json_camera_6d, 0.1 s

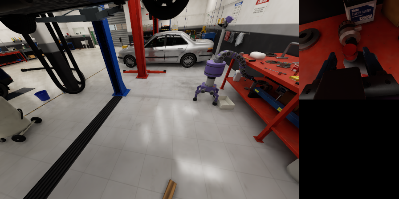R 2145 -389 2027, 89 46 -1, -30 57 -76, 64. Base. Camera 1580, -7 -81 -58
{"arm": {"position": [2.145, -0.389, 2.027], "rotation": [0.348, -0.677, -0.648, -0.304, 0.573, -0.761], "gripper": 0.064}, "base": [0.000, 0.000, 0.000]}

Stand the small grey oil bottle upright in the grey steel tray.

{"arm": {"position": [2.153, -0.387, 2.024], "rotation": [0.366, -0.668, -0.648, -0.303, 0.572, -0.762], "gripper": 0.064}, "base": [0.000, 0.000, 0.000]}
